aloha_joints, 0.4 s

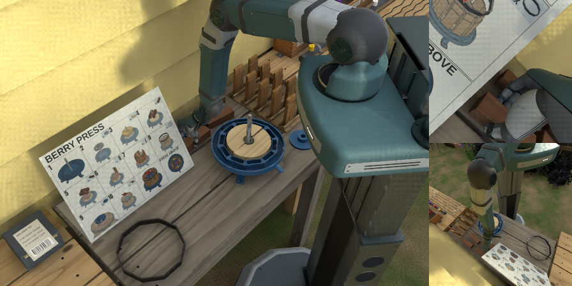R joints 49 96 79 -27 -2, 394 -367 20, -8 5 -100, 67 -74 -9, 30, tips 15 23 124, 21 68 125, 4 68 125. Torso joints 986. Base. Camera 401 710 1153, -6 -68 -73, -100 9 -1
[0.861, 1.679, 1.375, -0.468, -0.038, 0.31, 0.015, 0.023, 0.124, 0.021, 0.068, 0.125, 0.004, 0.068, 0.125, 0.986, 0.000, 0.000, 0.000]

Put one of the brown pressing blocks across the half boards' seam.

[0.862, 1.575, 1.507, -0.485, -0.088, 0.16, 0.017, 0.042, 0.120, 0.020, 0.055, 0.121, 0.004, 0.060, 0.122, 0.986, 0.000, 0.000, 0.000]
